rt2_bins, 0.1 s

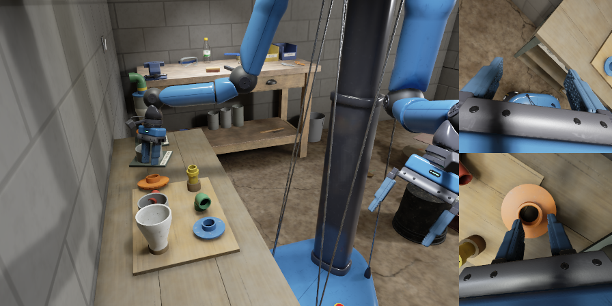R 459 -487 99, 30 10 -95, 18 -98 -5, 37. L 423 324 229, 52 -22 -83, -2 -97 25, 94. Base. Camera 980 416 615, -65 -62 -44, -68 73 -3

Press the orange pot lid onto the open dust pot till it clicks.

0 128 130 123 135 124 132 54 128 128 128 128 128 128 0 128 128 128
